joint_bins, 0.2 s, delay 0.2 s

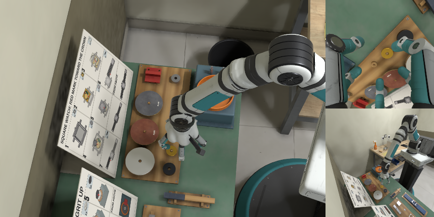R joints -14 40 108 0 32 12, 550 123 114, 0 0 -100, 100 4 0, 83, tips 0 -56 147, 44 -14 147, 27 38 147, -27 38 147, -44 -14 147. Torso joints 830. Base. Camera 349 761 1778, 16 -40 -90, -94 -35 -1

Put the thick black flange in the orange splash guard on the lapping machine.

121 141 116 128 127 132 99 128 133 128 125 129 128 126 126 128 130 125 128 131 129 128 128 128 128 128
